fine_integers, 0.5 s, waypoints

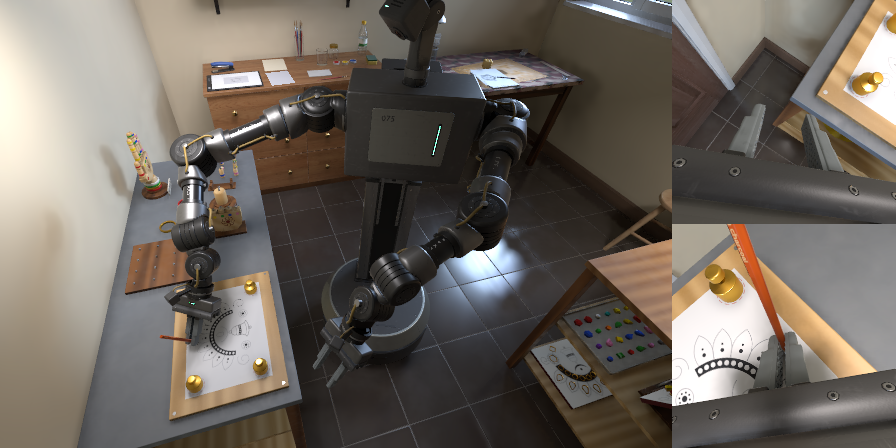R 614 -523 37, 64 -9 -76, -15 -99 0, 5. L 681 -159 100, 42 -42 -80, -71 -70 0, 42. Base. Camera 989 -110 883, -71 -7 -70, -12 99 1
61372,-52350,3696,28971,-2118,10597,537,68139,-15922,9997,25579,-10677,8484,4208,0,0,0

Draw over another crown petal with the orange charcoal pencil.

61634,-50747,3558,28993,-2123,10594,0,68169,-15972,9947,25583,-10680,8471,4207,3,0,0
